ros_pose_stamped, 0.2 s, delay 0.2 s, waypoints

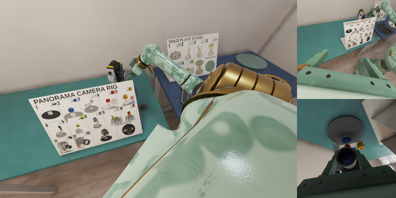R 497 -434 185, 60 20 -77, -38 92 -5, 56. L 491 311 410, 23 -72 -65, -96 -29 -2, 110. Base. Head -54 50. Camera 95 -62 620, 37 -52 -77, -81 -58 0
right_pose: {position: {x: 0.4972, y: -0.4338, z: 0.1851}, orientation: {x: -0.190, y: 0.922, z: 0.040, w: 0.334}}
right_gripper: {position: 0.0561}
left_pose: {position: {x: 0.4910, y: 0.3108, z: 0.4102}, orientation: {x: 0.725, y: -0.547, z: 0.342, w: 0.242}}
left_gripper: {position: 0.1100}
base: {forward: 0.0000, left: 0.0000, turn_left: 0.000}
head: {pan: -0.948, tilt: 0.881}

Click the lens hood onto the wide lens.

right_pose: {position: {x: 0.4983, y: -0.4323, z: 0.1858}, orientation: {x: -0.194, y: 0.924, z: 0.039, w: 0.327}}
right_gripper: {position: 0.0761}
left_pose: {position: {x: 0.4904, y: 0.3111, z: 0.4110}, orientation: {x: 0.725, y: -0.547, z: 0.343, w: 0.241}}
base: {forward: -0.0002, left: 0.0000, turn_left: -0.001}
